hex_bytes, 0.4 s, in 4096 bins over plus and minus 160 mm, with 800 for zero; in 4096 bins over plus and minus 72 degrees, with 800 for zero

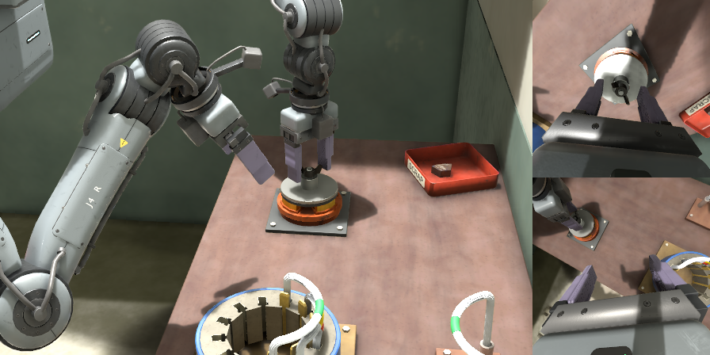R -47 493 917, 43 87 25, 48 1 -88, 94. L 58 641 1143, 0 100 0, 80 0 60, 61. Base. Camera 740, -2 50 87, 100 3 0

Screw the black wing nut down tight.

80080080080080080000080280080A8007FF5AFC7F800800800
